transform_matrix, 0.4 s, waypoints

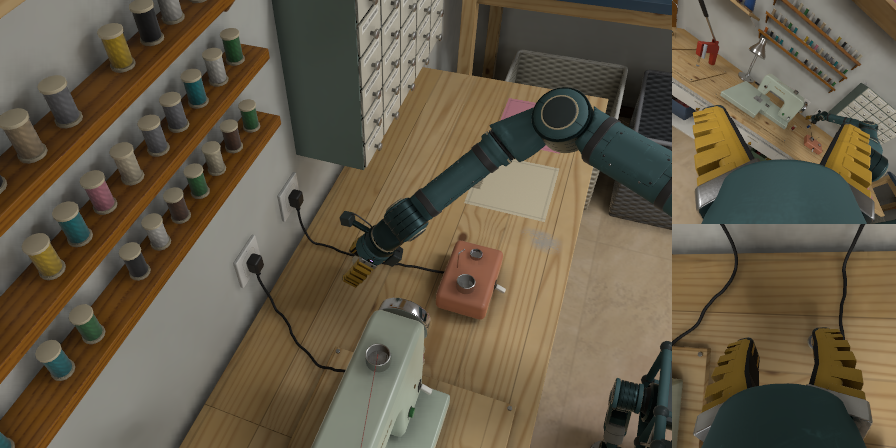R 65 -850 97, 10 -56 -82, -98 -19 0, 57. L 432 68 506, 21 -98 -7, -88 -22 41, 87. Camera 839 -479 1172, -60 -31 -74, -39 92 -7
right matrix: 0.154 -0.982 0.105 0.065 -0.809 -0.187 -0.558 -0.850 0.568 0.002 -0.823 0.097; gripper: 0.057
left matrix: 0.418 -0.884 0.208 0.432 0.024 -0.218 -0.976 0.068 0.908 0.413 -0.070 0.506; gripper: 0.087

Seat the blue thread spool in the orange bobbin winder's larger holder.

right matrix: 0.096 -0.993 0.066 0.017 -0.817 -0.117 -0.565 -0.834 0.569 0.001 -0.823 0.092; gripper: 0.055
